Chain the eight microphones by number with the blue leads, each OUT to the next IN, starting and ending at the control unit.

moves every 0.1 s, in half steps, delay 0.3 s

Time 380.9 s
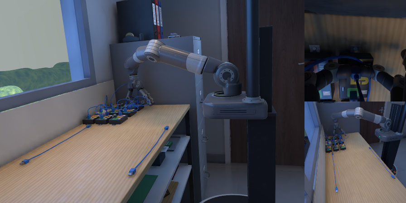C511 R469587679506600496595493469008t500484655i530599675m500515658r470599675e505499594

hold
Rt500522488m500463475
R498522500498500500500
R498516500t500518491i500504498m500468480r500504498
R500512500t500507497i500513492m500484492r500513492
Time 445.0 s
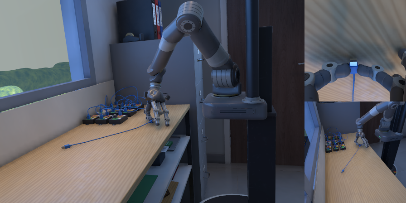C511 R495591572484595474553486416011t500479657i530596676m500513660r470594677e541469517

Rt500507497m500488494r500501499
Rt500508496i500496502m500486492
Rt500509495m500485491
Rt500507497i500497501m500489494
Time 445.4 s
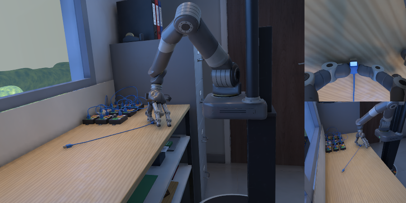C511 R496592572485595473552484416011t500479657i530599674m500513660r470594677e540470518

Rt500502499i500499501m500497499r500499500
R500504498t500499500i500500501m500501500
Rt500497500i500499501m500502500
R500500498t500496500i500498501m500503499
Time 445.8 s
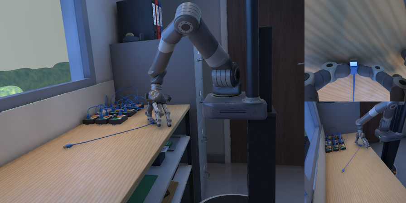C511 R496592572485595473553484416011t500479657i530599674m500514660r470594676e540470518

R500494498t500495500i500499500m500505499r500503500
R498486498t500488502i500511493m500514500r500513494
R496470498t500492501i500516490r500520489
R492456496i500517489r500518489
